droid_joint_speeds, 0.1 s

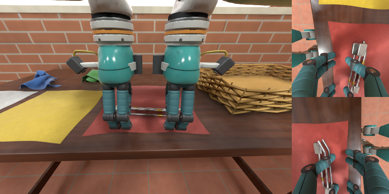R joints 93 46 -72 123 79 -90 -82, 367 -58 29, 0 0 -100, -100 4 0, 24, tips 0 -21 146, 12 20 147, -12 20 147. L joints 97 46 -76 122 -99 86 95, 368 48 29, 0 0 -100, 100 -4 0, 23, tips 0 21 145, 12 -19 147, -12 -19 147. Torso joints 419. Base. Head 0 29. Camera 192 0 177, 88 0 -48, 0 -100 0

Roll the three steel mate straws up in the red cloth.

[-0.03, -0.01, -0.03, -0.02, -0.05, 0.03, -0.01, 0.81, 0.000, 0.000, 0.000, 0.000, 0.000, 0.000, 0.000, 0.000, 0.000, -0.03, -0.01, -0.03, -0.01, -0.05, -0.02, 0.00, 0.81, 0.000, 0.000, 0.000, 0.000, 0.000, 0.000, 0.000, 0.000, 0.000, 0.000, 0.000, 0.000, 0.00, 0.00, 0.00]
